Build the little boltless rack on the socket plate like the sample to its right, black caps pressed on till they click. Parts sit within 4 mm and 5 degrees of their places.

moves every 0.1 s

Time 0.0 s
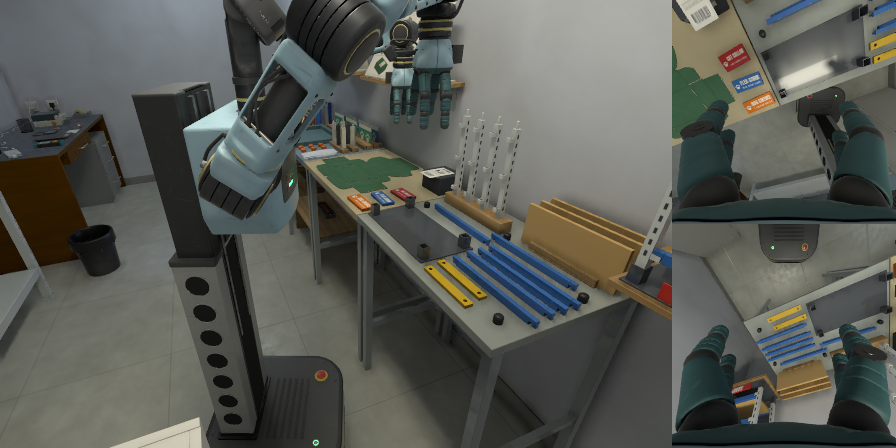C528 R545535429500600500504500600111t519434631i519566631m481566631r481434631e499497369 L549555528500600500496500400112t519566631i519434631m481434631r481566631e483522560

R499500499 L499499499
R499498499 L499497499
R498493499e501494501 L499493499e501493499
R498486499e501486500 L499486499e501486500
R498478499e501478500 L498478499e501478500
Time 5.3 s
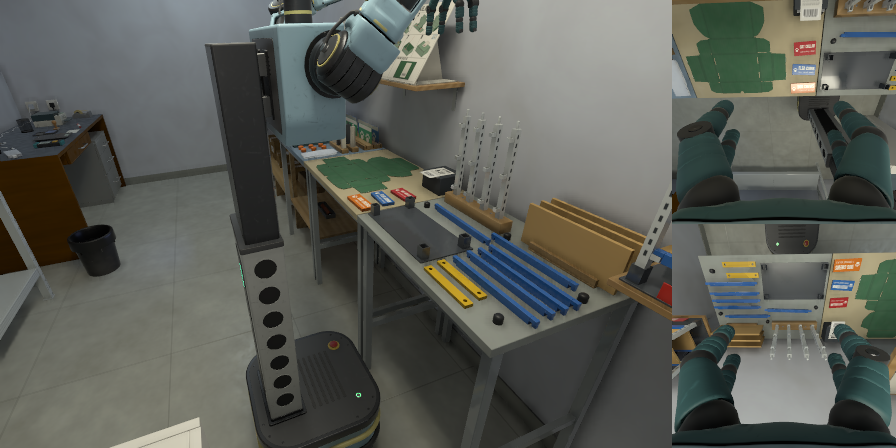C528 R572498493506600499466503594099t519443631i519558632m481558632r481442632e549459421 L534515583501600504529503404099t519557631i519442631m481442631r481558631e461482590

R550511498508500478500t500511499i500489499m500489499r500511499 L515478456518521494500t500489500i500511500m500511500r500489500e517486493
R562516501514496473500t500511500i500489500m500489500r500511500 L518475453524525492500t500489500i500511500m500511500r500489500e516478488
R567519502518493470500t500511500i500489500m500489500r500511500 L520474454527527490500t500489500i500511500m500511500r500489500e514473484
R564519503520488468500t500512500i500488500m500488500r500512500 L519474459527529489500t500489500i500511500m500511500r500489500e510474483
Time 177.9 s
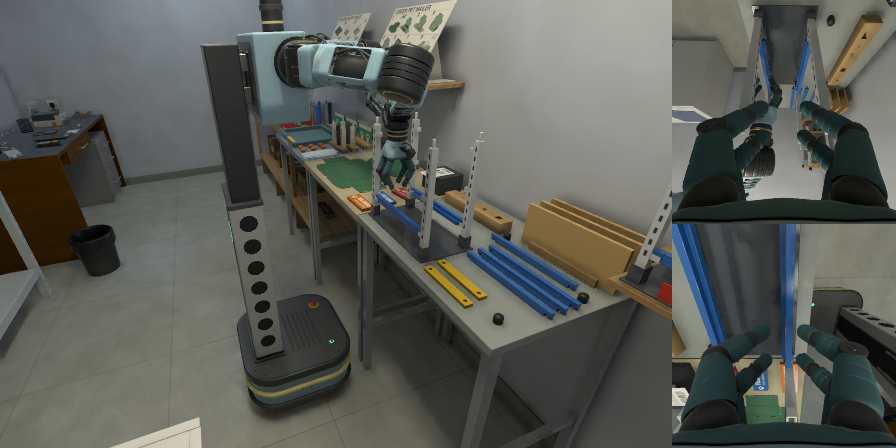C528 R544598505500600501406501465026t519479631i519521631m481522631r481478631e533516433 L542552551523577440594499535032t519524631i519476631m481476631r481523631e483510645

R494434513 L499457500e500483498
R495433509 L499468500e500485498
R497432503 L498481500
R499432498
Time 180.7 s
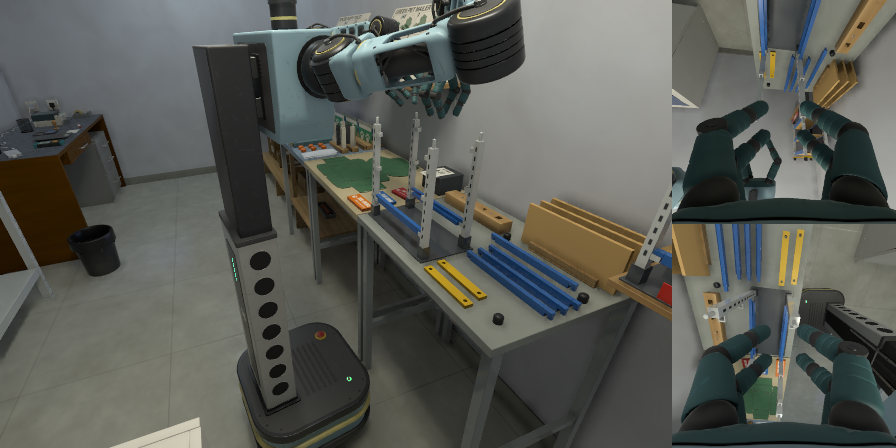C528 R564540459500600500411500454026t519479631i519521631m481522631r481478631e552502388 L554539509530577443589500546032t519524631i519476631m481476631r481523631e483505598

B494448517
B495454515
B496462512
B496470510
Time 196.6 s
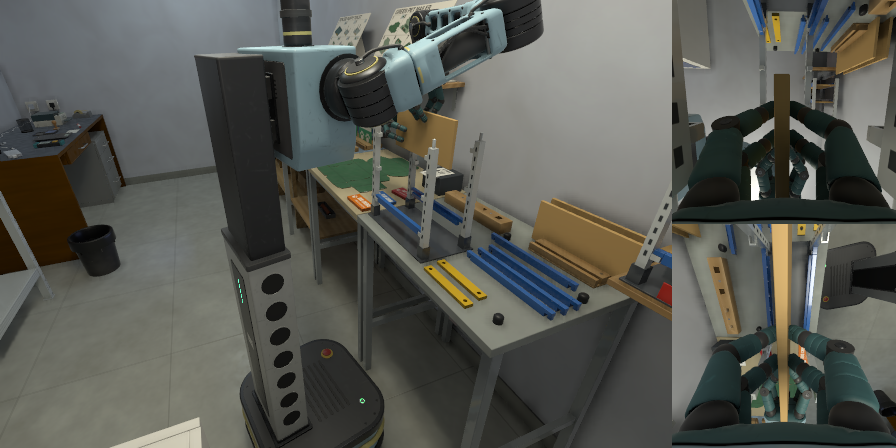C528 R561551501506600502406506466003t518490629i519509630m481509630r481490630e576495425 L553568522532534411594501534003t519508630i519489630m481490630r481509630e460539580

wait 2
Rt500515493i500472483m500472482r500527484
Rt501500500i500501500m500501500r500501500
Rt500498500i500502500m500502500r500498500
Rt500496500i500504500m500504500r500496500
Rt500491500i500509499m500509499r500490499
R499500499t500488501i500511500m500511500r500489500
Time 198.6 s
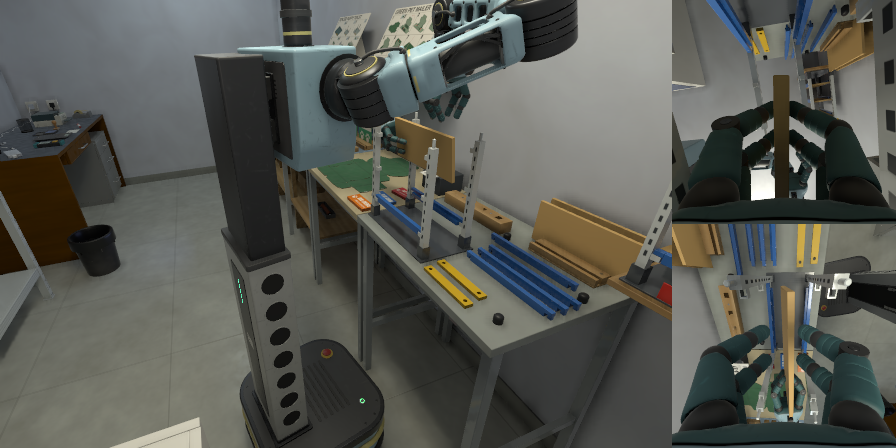C528 R570547478505600503406506466028t519478631i519522631m481522631r481478631e578498401 L554579522540533414592480535003t519508630i519489630m481490630r481509631e458544578

R518541448498500501500 L502551500509498473500
R518542448e490526450 L502551500509497472500
R518542449499500501500e486525452 L502551500509497472500
R518544452499500501500 L502551499509497472500
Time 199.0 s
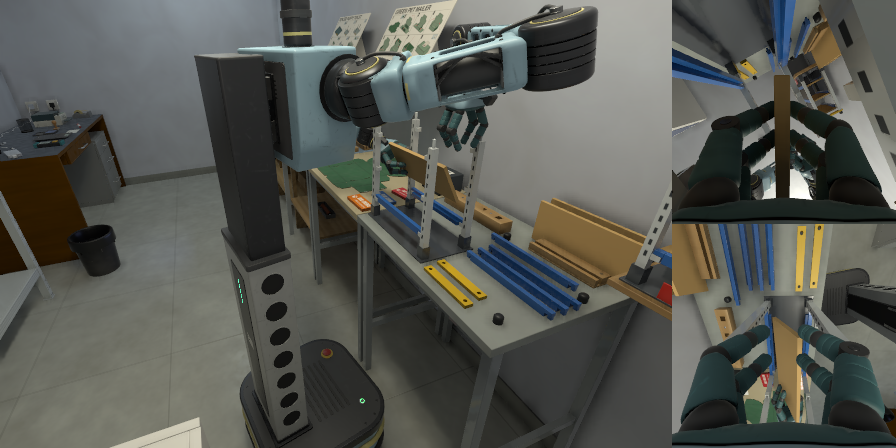C528 R577561461504600502406505466028t519478631i519522631m481522631r481478631e575507383 L556596523551527419579449533003t519508630i519490630m481490630r481509630e456555574

R519547456499500501500 L502545500509498472500
R520551461 L501536500509498472500
R521554466499500501500 L501525500509498472500
R521557472 L501517500509498472500
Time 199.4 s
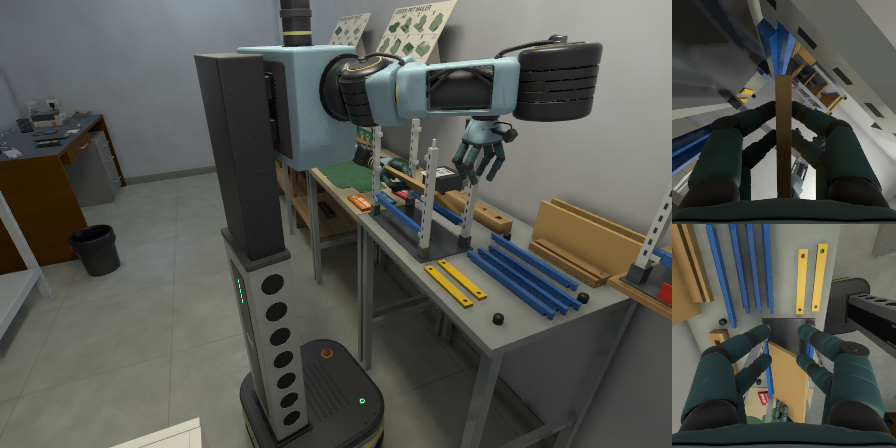C528 R583578447502600501406503466028t519478631i519522631m481522631r481478631e570516371 L557609523560518422558423527003t519508630i519490630m481490630r481509630e455566566

R521560478 L501512500509499472500
R521562483499500500500 L501509501508499472500
R521563488 L501507500507499475500
R521563490499500500500e510511513 L500505500506499479500
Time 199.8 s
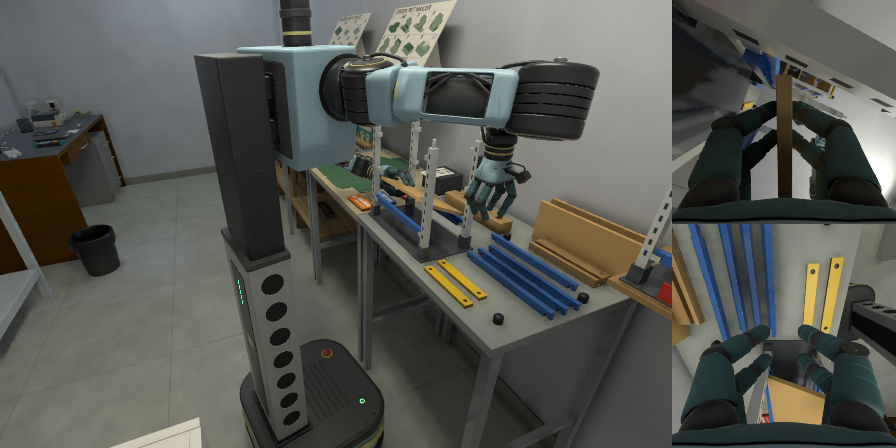C528 R591598441501600500406501465028t519478631i519522631m481522631r481478631e569522370 L558613523565506424531407519003t519508630i519490630m481490630r481509630e455573559

R521562492500500500500e512511518 L500503500504500485500
R520560492500500500500 L499500500502500492500
R517552493
R514541495
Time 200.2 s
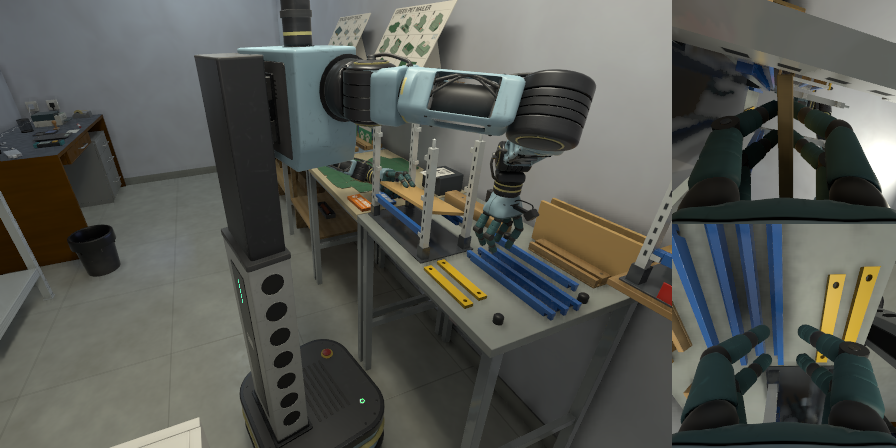C528 R598619438499600500406499465028t519478631i519522631m481522631r481478631e573526376 L558613523565501424519403515003t519508630i519490630m481490630r481509630e455575557

R509527497
R504514499
hold
hold
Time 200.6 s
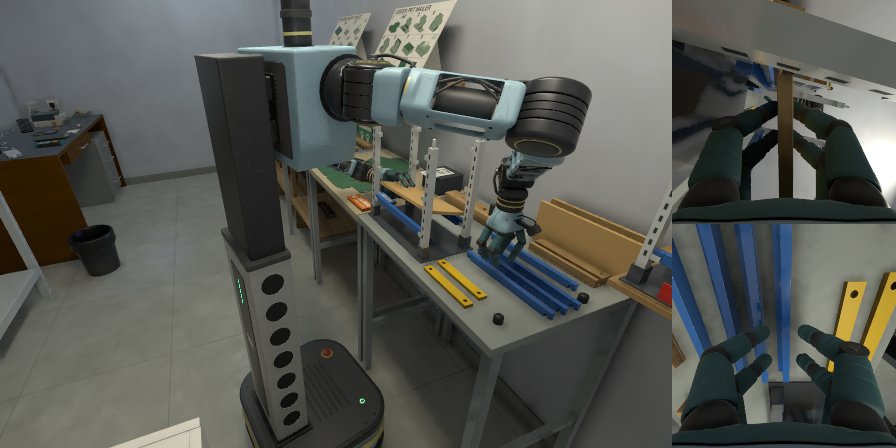C528 R600626437500600500406500465028t519478631i519522631m481522631r481478631e574528378 L558613523565501424519403515003t519508630i519490630m481490630r481509630e455575557

hold
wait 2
R499499501
R499499502
hold
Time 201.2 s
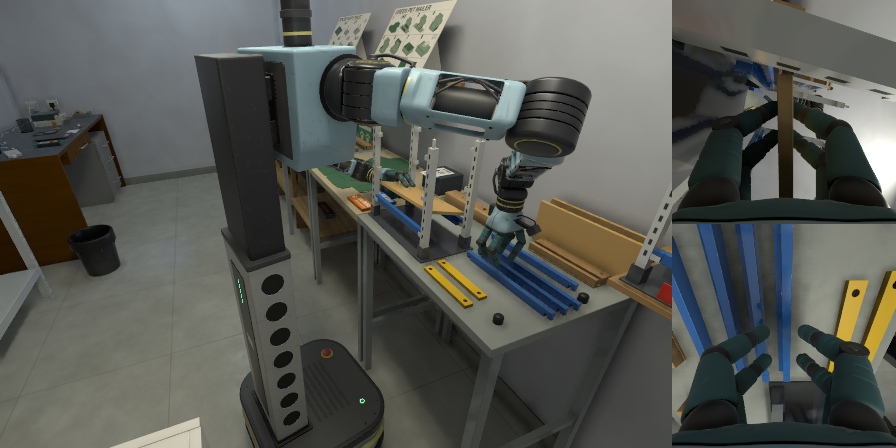C528 R600626437500600500406500465028t519478631i519522631m481522631r481478631e574528378 L558613523565501424519403515003t519508630i519490630m481490630r481509630e455575557

Lt499471481m500544460r500457460
hold
hold
L499501501504501500500
L499504503508503500500e505493508
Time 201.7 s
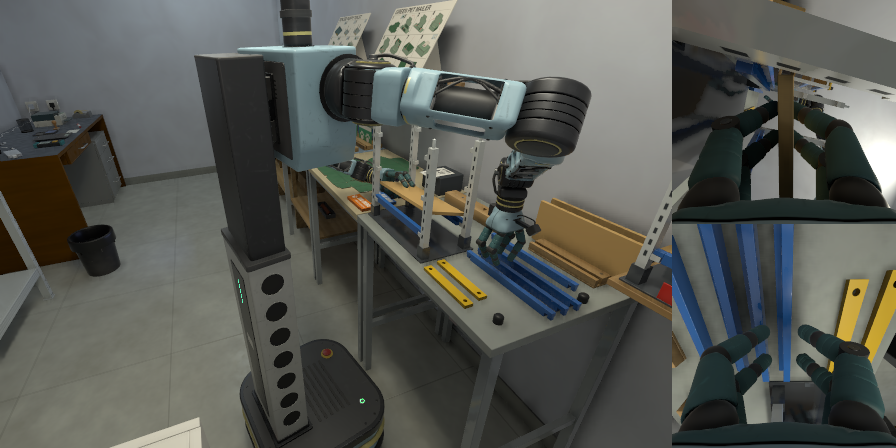C528 R600626437500600500406500465028t519478631i519522631m481522631r481478631e574528379 L558613523565501424519403514003t518509630i519490630m481490630r481509630e455575557

L499508503
L499511501504502500500
L499510500
L500508500501500499500
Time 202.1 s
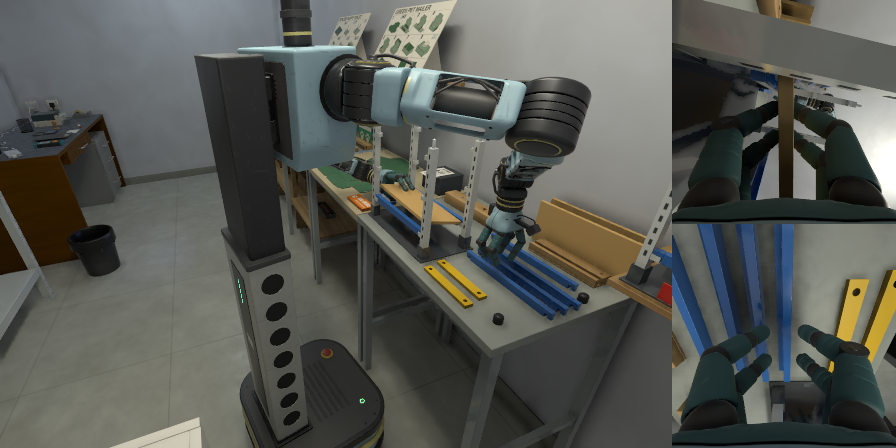C528 R600626437500600500406500465028t519478631i519522631m481522631r481478631e574528379 L558617524563507423519402507003t518509630i519490630m481490630r481509630e457574558

L501505500501500497500
L502504501502500495500
L502504501503500492500
L500505500504499489500
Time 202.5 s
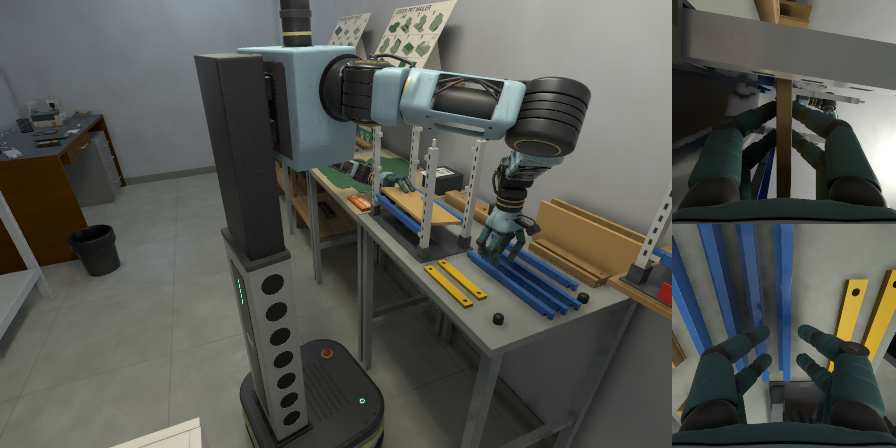C528 R600626437500600500406500465028t519478631i519522631m481522631r481478631e574528379 L559619524563505423514401505003t518509630i519490630m481490630r481509630e459576556

L499506500505499487500
L498505499505499487500
L498504499504500491500
L498502499502500495500
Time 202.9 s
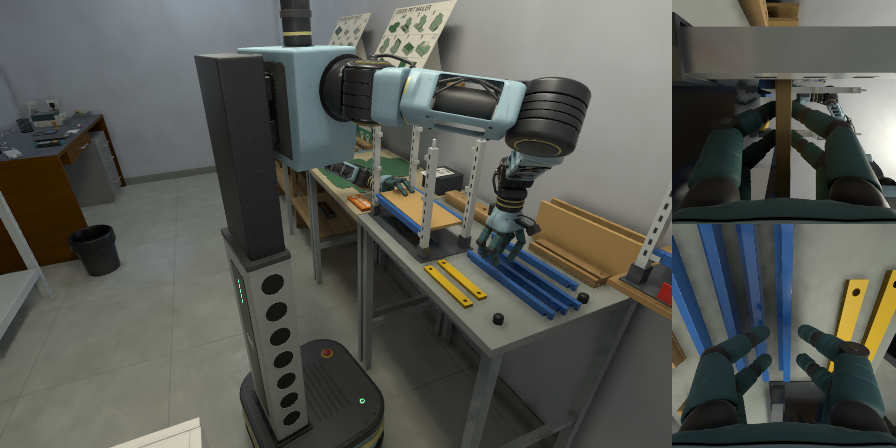C528 R600626437500600500406500465028t519478631i519522631m481522631r481478631e574528379 L558620524564501423501400500003t518509630i519490630m481490630r481509630e460578553

hold
hold
hold
hold
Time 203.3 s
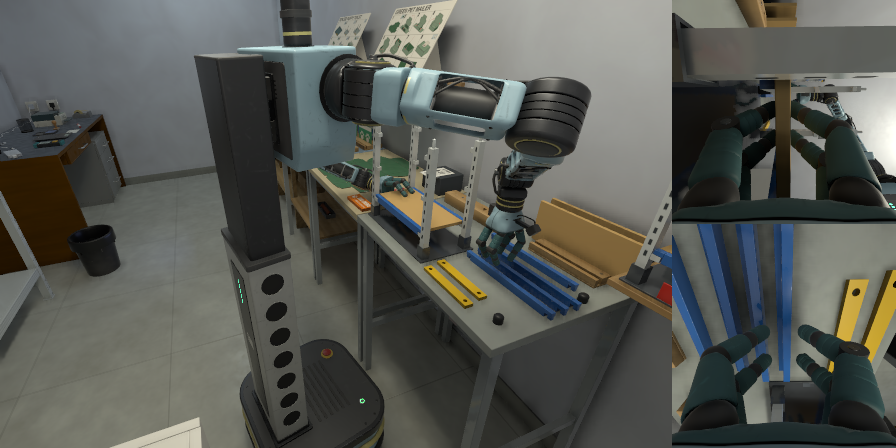C528 R600626437500600500406500465028t519478631i519522631m481522631r481478631e574528379 L558621524564499423498400499003t518509630i519490630m481490630r481509630e461578552

hold
Lt500476486i500537472m500538471r500462470
Lt500490496i500516492m500517492r500483491
Lt500501500i500499500m500499500r500501500
Lt500503500i500497500m500497500r500503500
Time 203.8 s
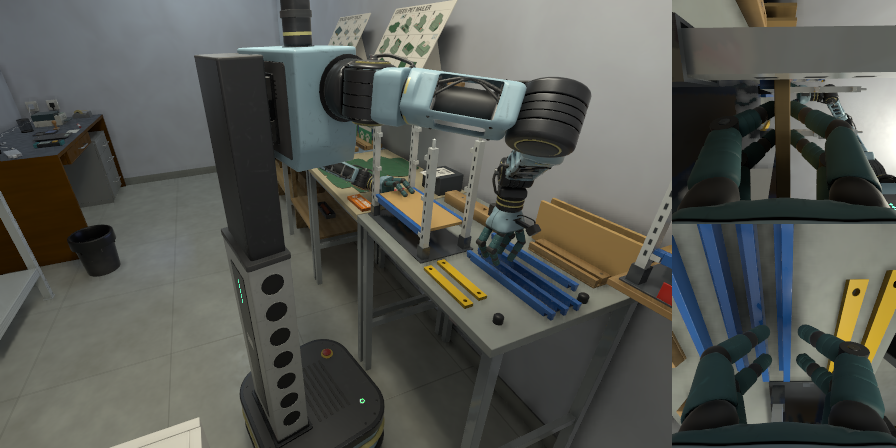C528 R600626437500600500406500465028t519478631i519522631m481522631r481478631e574528379 L558621524564500423498400499006t518510630i519488630m481488631r481511631e461578552

Lt500505500i500496500m500495500r500505500
Lt500512500i500489500m500489500r500513500
Lt500512500i500488500m500489500
Lt500508500i500493500m500492500r500508500
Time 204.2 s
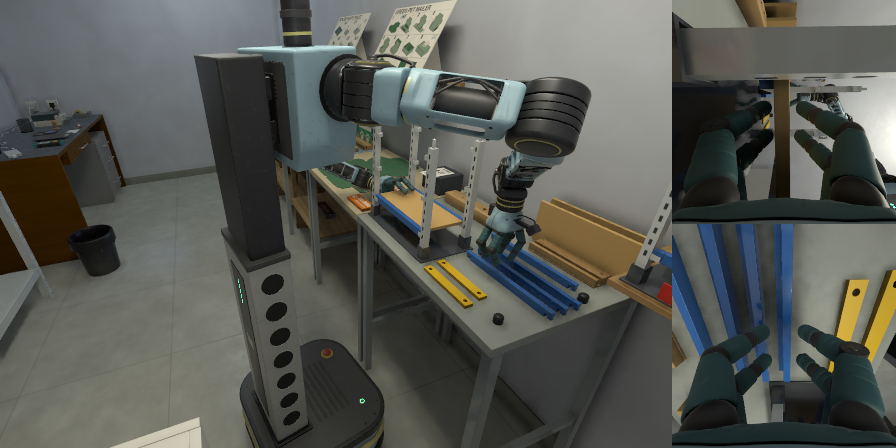C528 R600626437500600500406500465028t519478631i519522631m481522631r481478631e574528379 L558621524564500423498400499028t518522630i519478631m481479631r481522631e461578552

Lt500503501m500497500
Li500500501
L498499501
L494499507
L489499515
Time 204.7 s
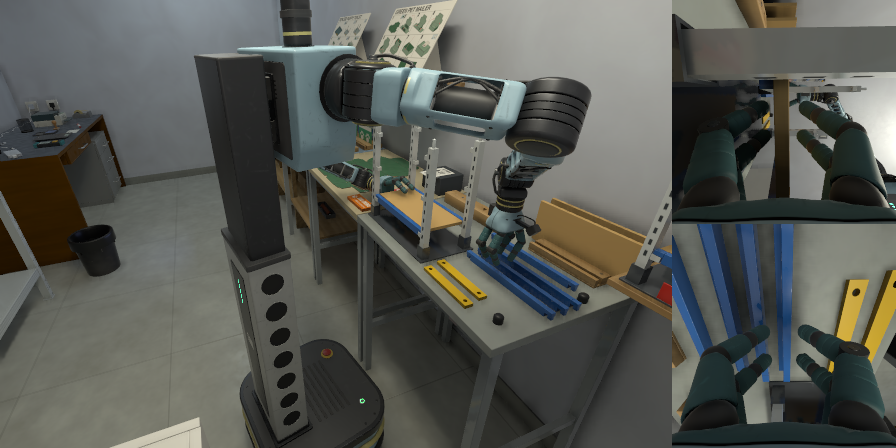C528 R600626437500600500406500465028t519478631i519522631m481522631r481478631e574528379 L558621524564500423498400499030t518523631i519477631m481477631r481523631e460578553

L483500525
L479500532
L477499535
L476498536499500501500
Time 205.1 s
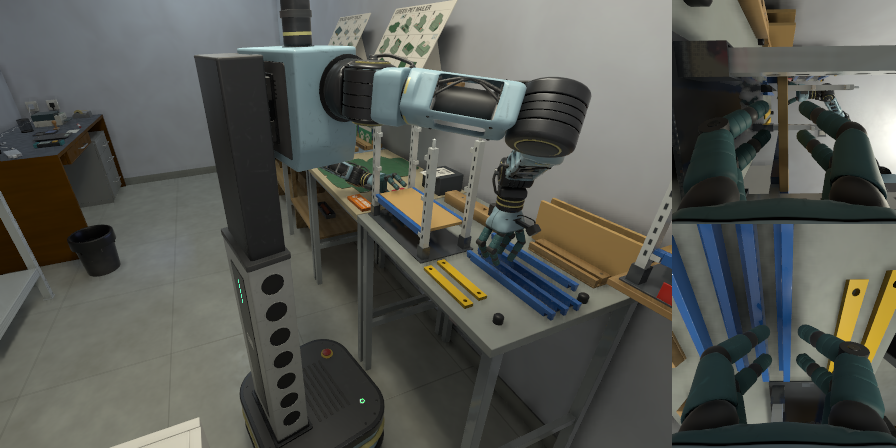C528 R600626437500600500406500465028t519478631i519522631m481522631r481478631e574528379 L552621534564500423498400499030t518523631i519477631m481477631r481523631e458576556

L478491533497500506500
L481481529495500513500
L487471521492500521500
L492464513490500526500
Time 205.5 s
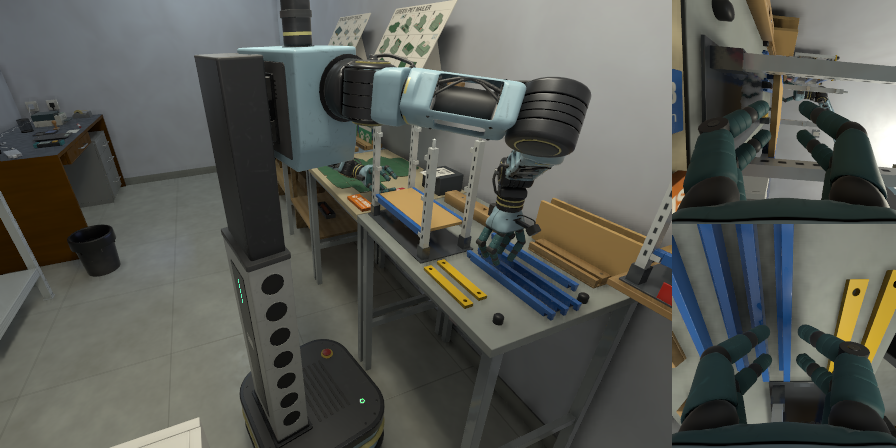C528 R600626437500600500406500465028t519478631i519522631m481522631r481478631e574528379 L546616544564504423511401503030t518523631i519477631m481477631r481523631e452571561

L495460506489500530500
L497459503488500531500
L497459502488500532500
L498460502487500532500
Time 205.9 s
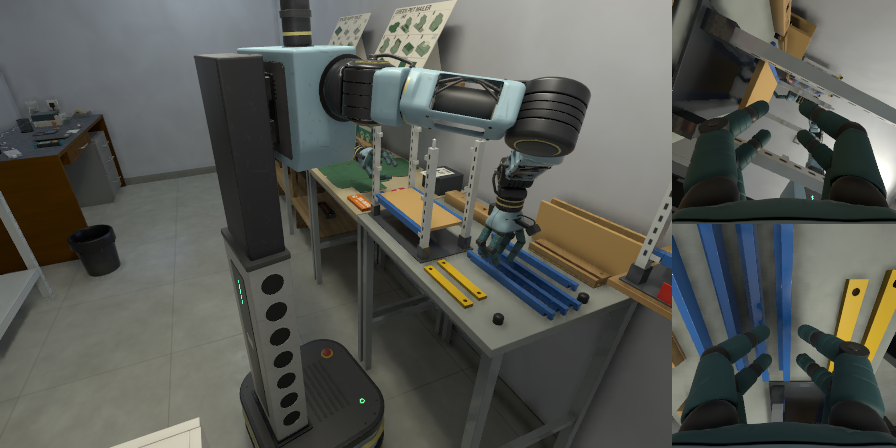C528 R600626437500600500406500465028t519478631i519522631m481522631r481478631e574528379 L545603546560517422544412516030t518523631i519477631m481477631r481523631e445560570

L498461503488500532500
L498461503488500533500
L498461503488500533500
L498460503488500533500
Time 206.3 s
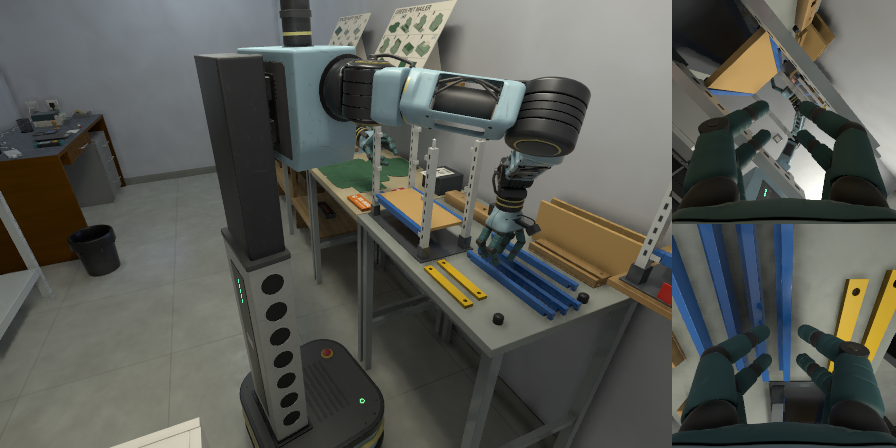C528 R600626437500600500406500465028t519478631i519522631m481522631r481478631e574528379 L544590547552527419573437526030t518523631i519477631m481477631r481523631e445550575

L499460503488500532500
L498460503488500532500
L499461503488500531500e513483507
L498462503489500530500
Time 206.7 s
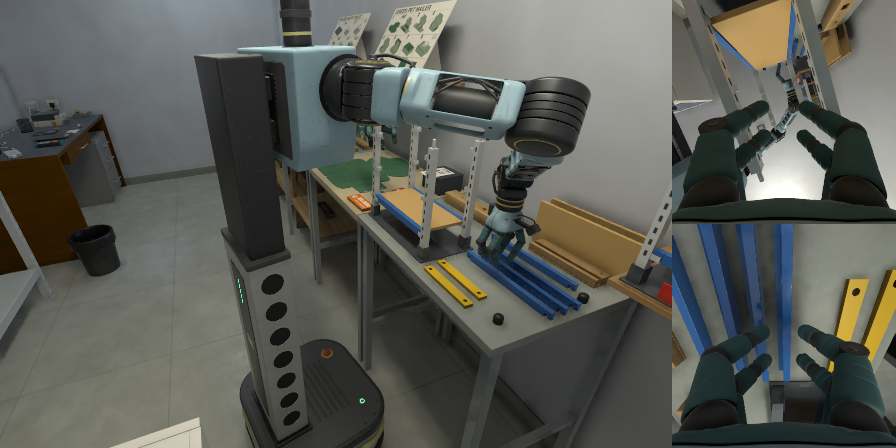C528 R600626437500600500406500465028t519478631i519522631m481522631r481478631e574528379 L544577548541533415590472533030t518523631i519477631m481477631r481523631e447543578

L499468503491500525500
L499475502493500519500
L499484500495500511500
hold
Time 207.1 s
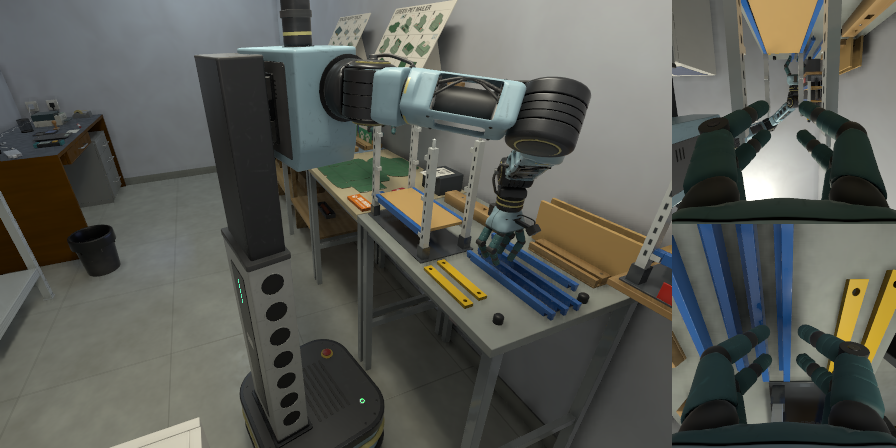C528 R600626437500600500406500465028t519478631i519522631m481522631r481478631e574528379 L543568549533535412594498534030t518523631i519477631m481477631r481523631e451540579

hold
L499499500
L499500500500500500500
hold
R499503499
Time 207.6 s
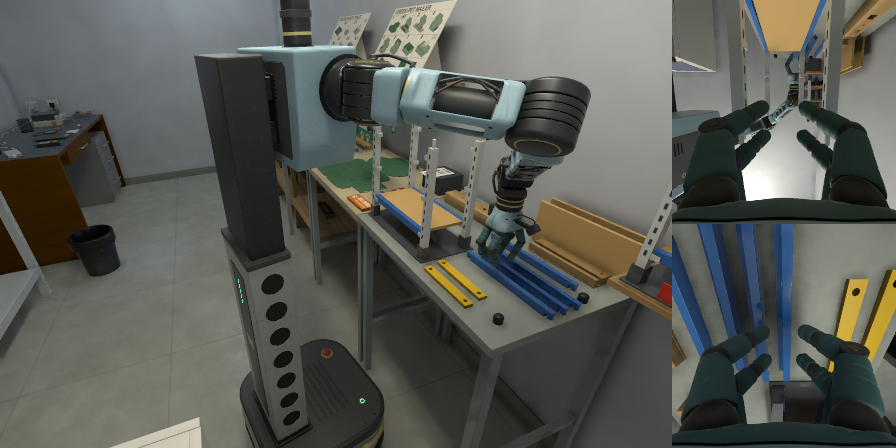C528 R600626437500600500406500465028t519478631i519522631m481522631r481478631e574528379 L543568549532534412594500534030t518523631i519477631m481477631r481523631e451540580

R498509499
R497516498
R497521499
R498522499
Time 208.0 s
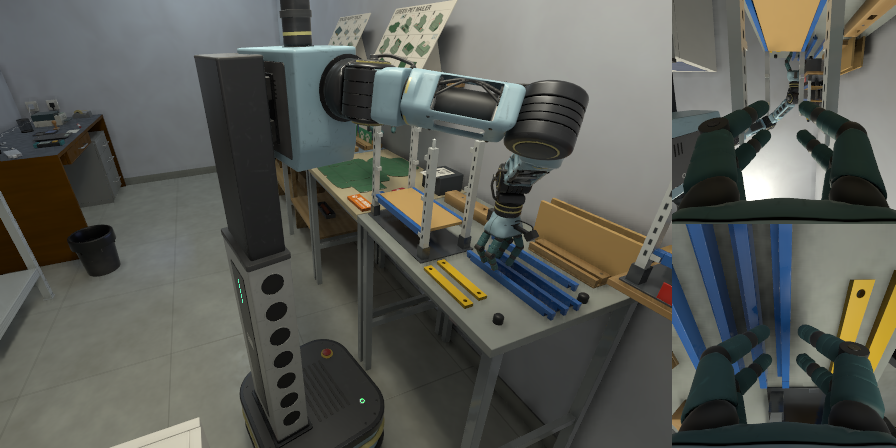C528 R600630437500600500406500466028t519478631i519522631m481522631r481478631e575530380 L543568549532534412594500534030t518523631i519477631m481477631r481523631e451540580

R498520499
R499517499
R498514499
R499511499
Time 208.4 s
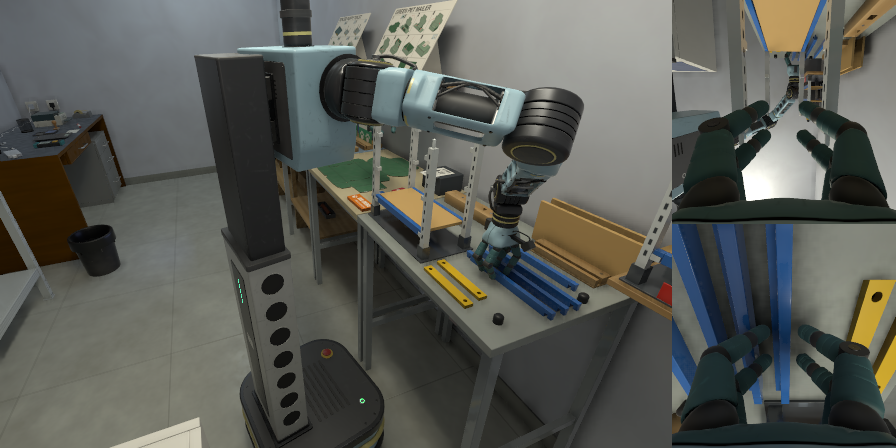C528 R599637437500600500406500465028t519478631i519522631m481522631r481478631e576533383 L543568549533534412594500534030t518523631i519477631m481477631r481523631e451540580

L499499499
hold
hold
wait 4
R500500499
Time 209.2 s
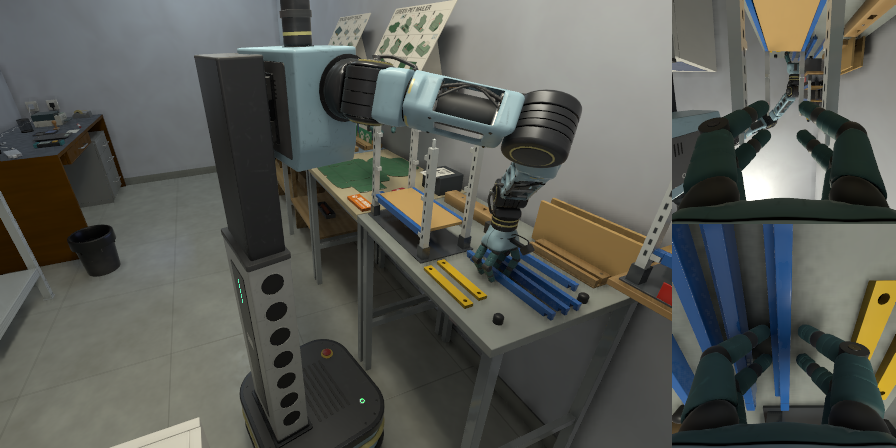C528 R599638437500600500406500465028t519478631i519522631m481522631r481478631e576534383 L543568549533534412594500534030t518523631i519477631m481477631r481523631e451540580

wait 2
Rt500504500i500496500m500496500r500505500
Rt500506500i500494499m500494499r500506499
Rt500513495i500479492m500479492r500521492
Rt500525487i500462478m500462478r500538477
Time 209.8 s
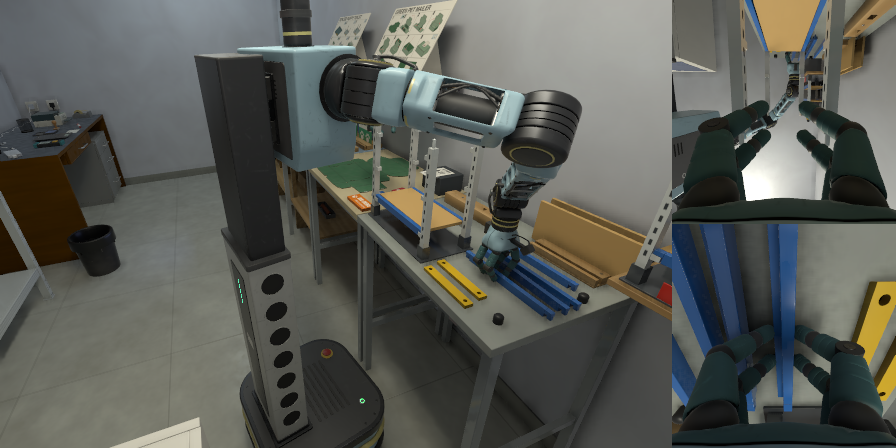C528 R599639437500600500406500465015t519484630i519515629m481516630r481485630e576534383 L543568549532534412594500534030t518523631i519477631m481477631r481523631e451540580

R499498500t500533479i500454463m500454463r500546462
R499490500t500531481i500456465r500545464
R499480499
R497467500500497500500e497485489
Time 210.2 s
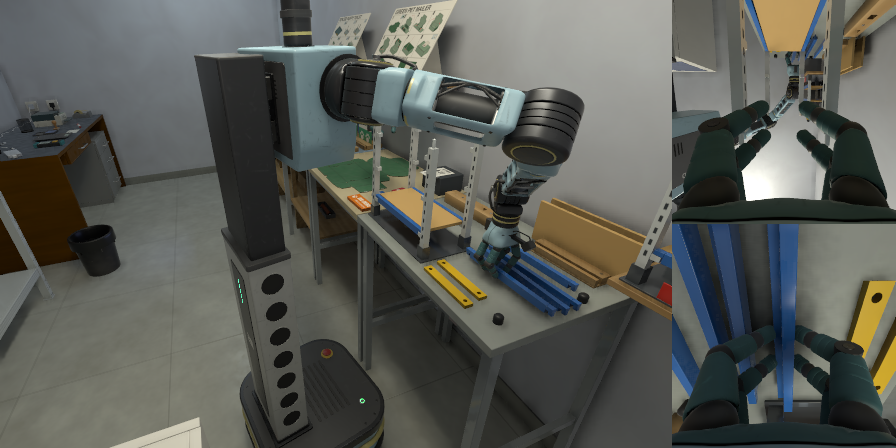C528 R599635437500600500406500465013t519486629i519515629m481515629r481486629e575533382 L543568549532534412594500534030t518523631i519477631m481477631r481523631e451540580

R494456500500492500500e495480485
R488446502500484500500
R483439502500476500500
R479435503499470501500
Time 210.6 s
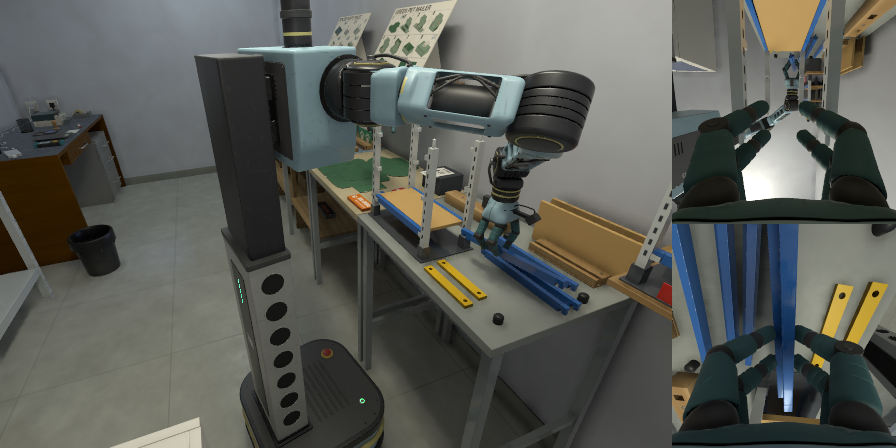C528 R596617438501600501415501448012t519486629i519515629m481515629r481486629e572526375 L543568549532534412594500534030t518523631i519477631m481477631r481523631e451540580

R478433503499467501500
R478433503499465501500
R478433503500465500500
R478432502500465500500
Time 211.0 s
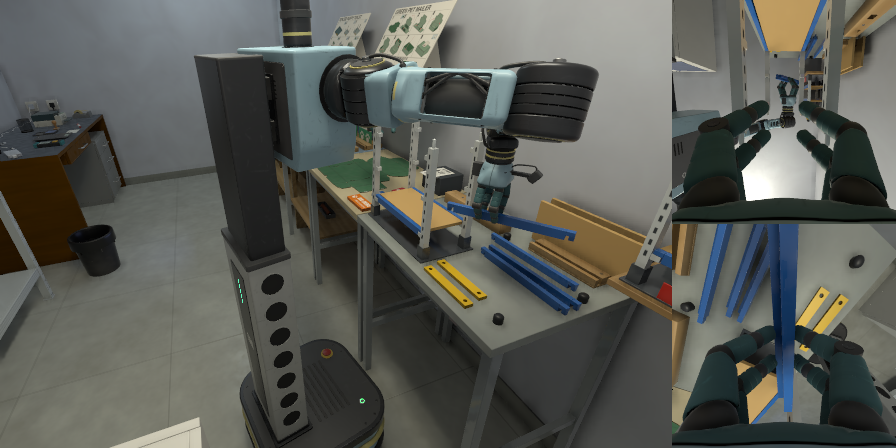C528 R589594439501600501441501419012t519486629i519515629m481515629r481486629e567521368 L543568549532534412594500534030t518523631i519477631m481477631r481523631e451540580

R479432502499466500500
R480432501499466501500
R481432501499466501500
R483432500499465501500e498482500
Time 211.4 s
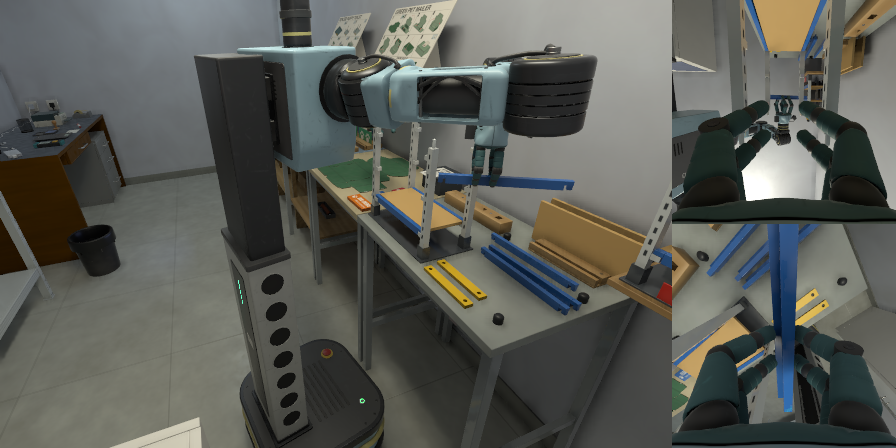C528 R582572440501600500476501403012t519486629i519515629m481515629r481486629e565518365 L543568549532534412594500534030t518523631i519477631m481477631r481523631e451540580

R484431500499465501500
R484431500499465501500
R485432500499464500500
R486437503500464500500
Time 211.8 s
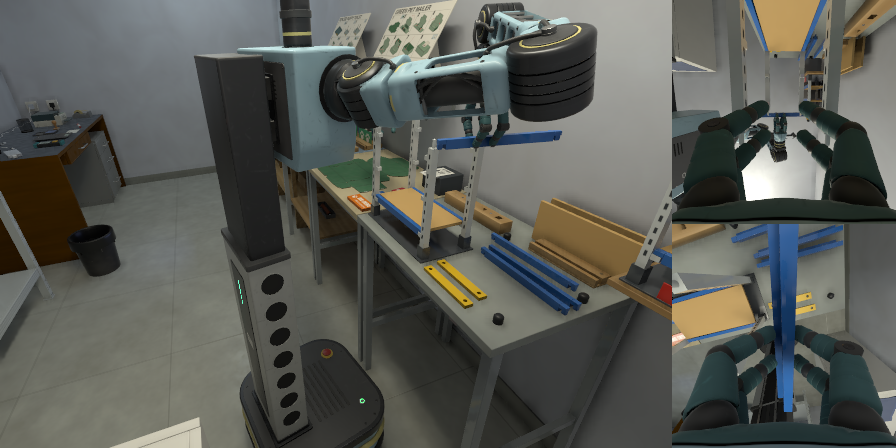C528 R578549440501600500516500401012t519486629i519515629m481515629r481486629e564512366 L543568549532534412594500534030t518523631i519477631m481477631r481523631e451540580

R486445506500464501500
R487459512500464501500
R488472518500464501500
R490490525500464500500
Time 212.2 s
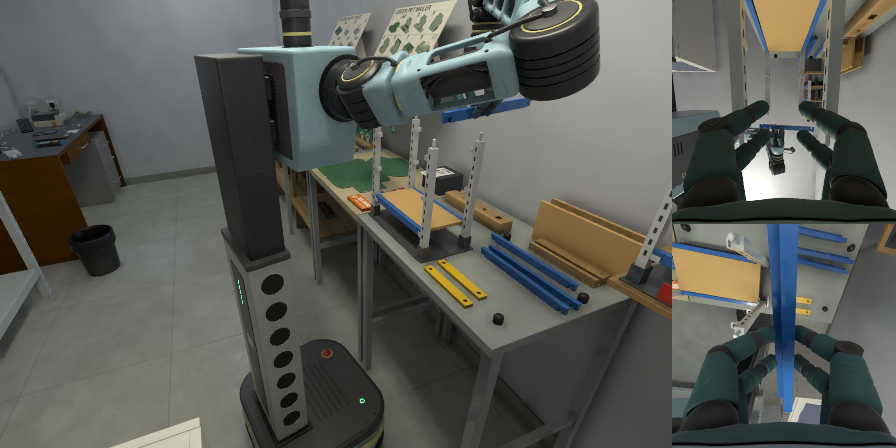C528 R574536444500600500555500416012t519486629i519515629m481515629r481486629e567506371 L543568549532534412594500534030t518523631i519477631m481477631r481523631e451540580

R491505531500464500500e514488526
R492521537500464500500e516492529
R493533541500464500500e517495532
R493541543500464500500t500529482i500456464
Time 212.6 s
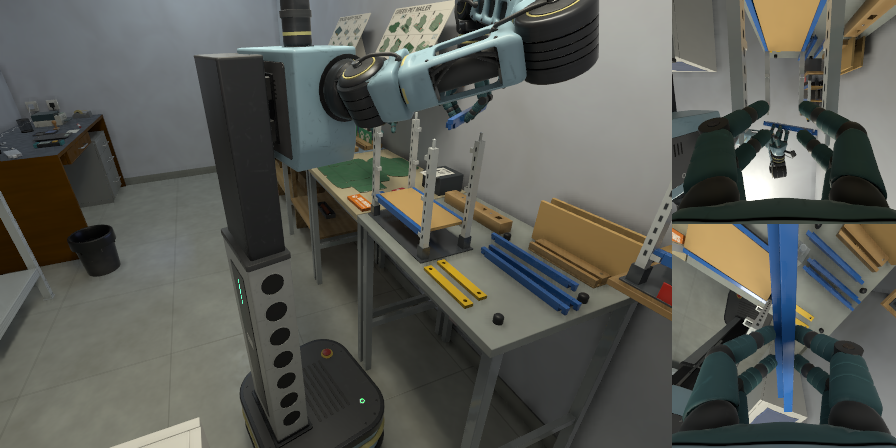C528 R572543457500600499584499446012t519486629i519515629m481515629r481486629e572502380 L543568549532534412594500534030t518523631i519477631m481477631r481523631e451540580

R494545544501465500500
R494546545501465500500
R494547546501465500500
R494547546501464500500
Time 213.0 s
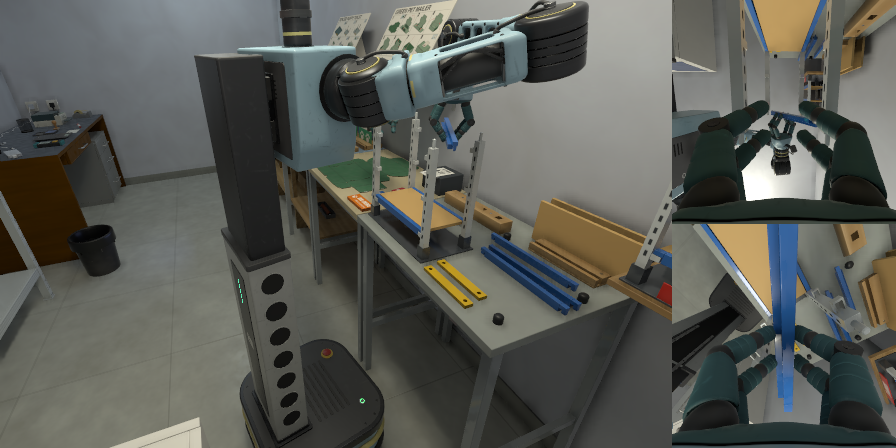C528 R570559472500600498599500484012t519486629i519514629m481515629r481486629e579504395 L543568549532534412594500534030t518523631i519477631m481477631r481523631e451540580

R494548546502464500500
R496549545502466500500
R498549544502468500500e505518547
R504549537502475500500
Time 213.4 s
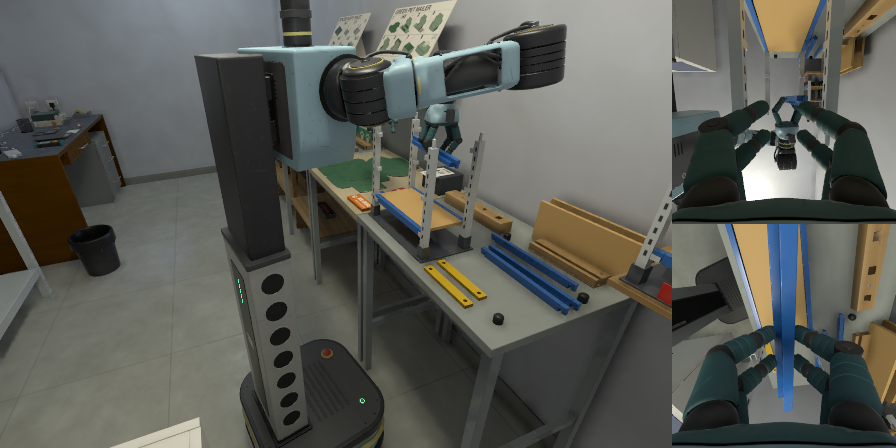C528 R569575487500600499597501523012t519486629i519514629m481515629r481486629e582510411 L543568549533534412594500534030t518523631i519477631m481477631r481523631e451540580

R511548530501482500500
R515541519501490499500
R516532511502495499500
R512520505
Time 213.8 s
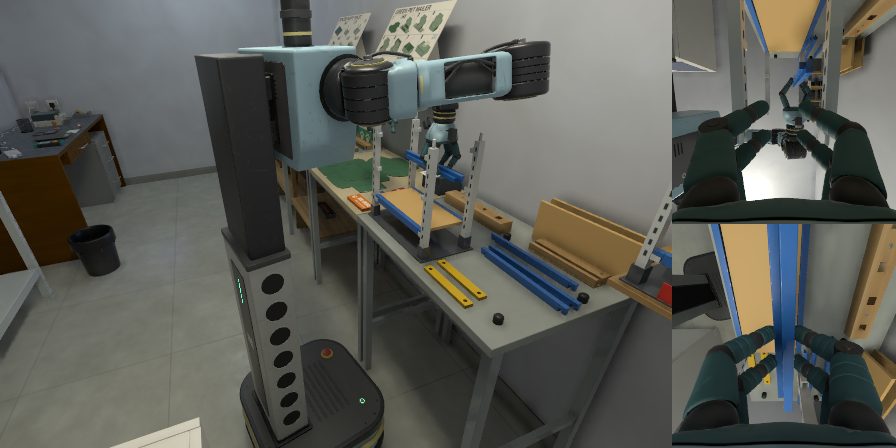C528 R574588494500600499594501535012t519486629i519514629m481515629r481486629e582517420 L543568549533534412594500534030t518523631i519477631m481477631r481523631e451540580

hold
hold
hold
hold
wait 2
